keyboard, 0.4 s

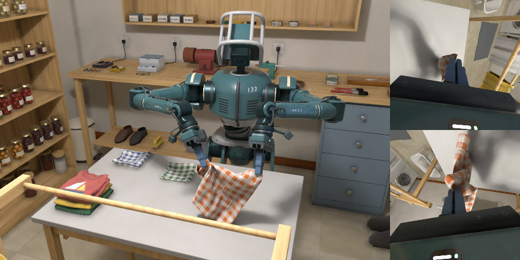R 18 635 1120, 37 77 -53, 32 43 84, 3. L 200 639 1068, -16 85 -50, -45 -51 -74, 2. Base. Camera 1661, -1 41 91, 100 2 0

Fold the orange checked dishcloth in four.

R> a14 r51 w31 k3 q1 l1 z2 L> a1 r52 w36 q9 j5
